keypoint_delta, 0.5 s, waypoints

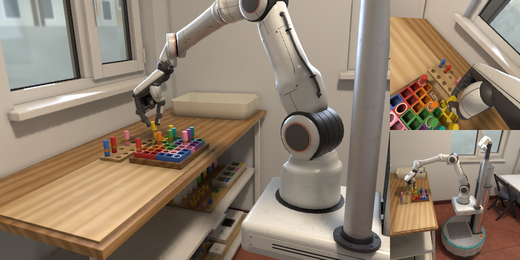R -175 302 1231, 11 99 -3, -98 11 18, 4, tips 21 49 176, 23 84 177, 9 64 89, -14 60 80, -31 59 72. Base. Camera 426, -1 27 96, 100 5 0

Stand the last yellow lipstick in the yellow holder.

R507511498482504504491500502t501510497i501490497m500500500r500500500l501500500 B500500500
